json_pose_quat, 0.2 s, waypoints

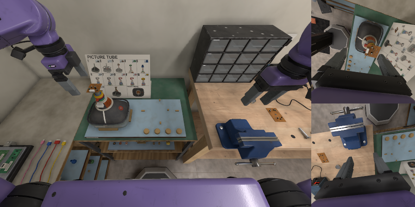R 351 -349 1098, 0 0 -100, -3 100 0, 60. L 444 288 1103, 1 0 -100, 100 8 1, 94. Base. Camera 123 -2 1402, 58 -1 -81, -1 -100 0
{"right": {"position": [0.351, -0.349, 1.098], "rotation": [0.000, -0.017, 1.000, 0.002], "gripper": 0.060}, "left": {"position": [0.444, 0.288, 1.103], "rotation": [0.004, 0.680, 0.733, 0.001], "gripper": 0.094}, "base": [0.000, 0.000, 0.000]}

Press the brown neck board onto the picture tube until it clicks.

{"right": {"position": [0.351, -0.348, 1.098], "rotation": [0.000, -0.017, 1.000, 0.001]}, "left": {"position": [0.403, 0.298, 1.117], "rotation": [0.000, 0.656, 0.755, -0.002]}}
